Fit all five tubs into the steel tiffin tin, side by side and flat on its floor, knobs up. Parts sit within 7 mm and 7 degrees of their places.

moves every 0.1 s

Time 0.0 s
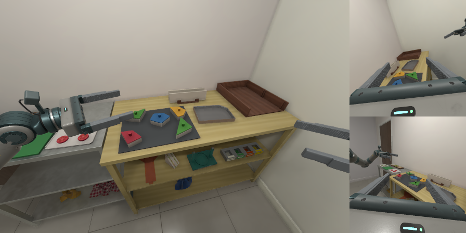C538 R591568317415507552552507585128e637634236 L459561350582507557556513418128e349602266

R500499499 L500499499
R500497499 L500497499
R500491499e500492500 L500491499e500492501
R500483499e500483500 L500483499e500484500
R500474499e500475501 L500474499e500475501
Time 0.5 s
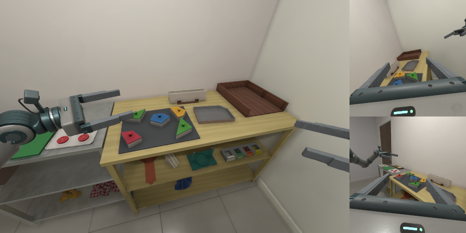C538 R592567317415507552552507585128e638633236 L459560350582507557556513418128e349601266

R500466498e503468502 L500466498e499469503
R500464498e503467502 L500464498e499467503
R500464499e503467502 L500465499e499467503
R500468499e501469501 L500468499e500469501
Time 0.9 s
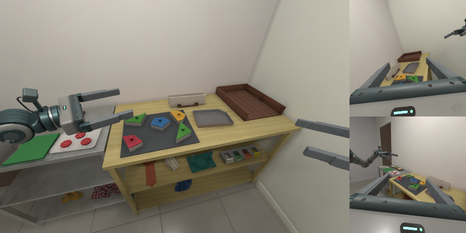C538 R589565312415507552552507585128e636631232 L457558345582507557556513418128e346599262

R499469499e500470501 L499469499e500471500
R499471499e499471500 L499470499e501472500
R499471499e499471500 L499470499e501471500
R500472499e498472499 L500472499e501472499
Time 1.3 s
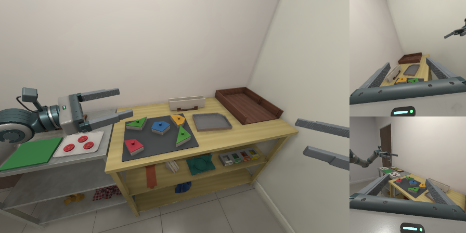C538 R587566315415507552552507585128e634631235 L455559348582507557556513418128e345599265

R500476499e495475498 L500476498e501475497
R500484498 L500484498e501483497
hold
hold
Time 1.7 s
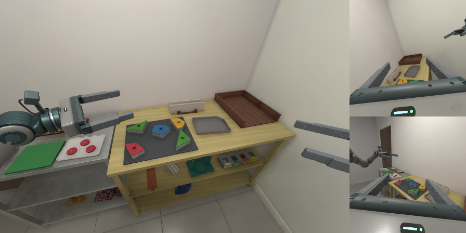C538 R588565313415507553553507585128e633631232 L456558347582507556555513418128e345599264

hold
hold
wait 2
B500500506
L500499499 B500500520
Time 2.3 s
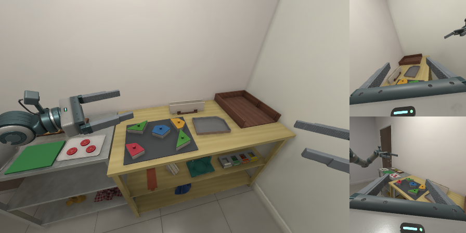C538 R588565313415507552553507585128e633631232 L455558347582507557555513418128e345599263

B500500537
B500500551
B500500562
B500500570
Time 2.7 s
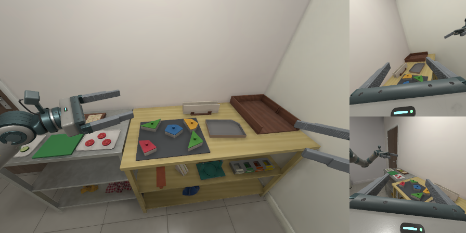C538 R585567316414507550551507586128e633633236 L452559347581507558557513419128e344600260

B500500573
R500499499 B500500572
B500500566
B500500556
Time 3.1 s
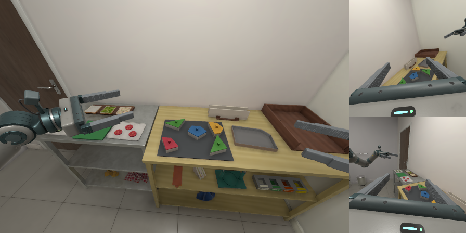C538 R588568317414507550550507586128e636634237 L455561347580507559558513419128e347602260

B500500543
B500500527
hold
hold
